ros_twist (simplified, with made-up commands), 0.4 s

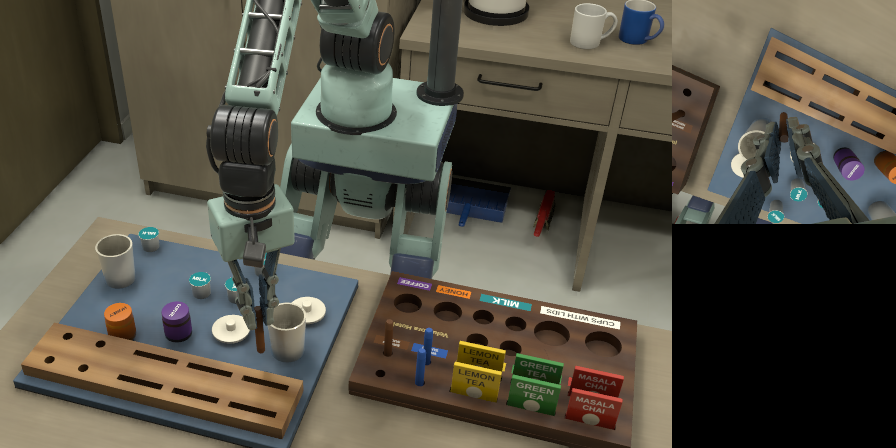R 581 16 148, 1 0 -100, 64 -77 0, 11. Base. Camera 1372 365 965, -76 -23 -61, -29 96 0

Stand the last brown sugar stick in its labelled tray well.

twist: {linear: {x: -0.061, y: 0.233, z: -0.017}, angular: {x: 0.00, y: 0.00, z: 0.00}}
gripper: {position: 0.008}
cmd_vel: {linear: {x: 0.000, y: 0.000}, angular: {z: 0.000}}
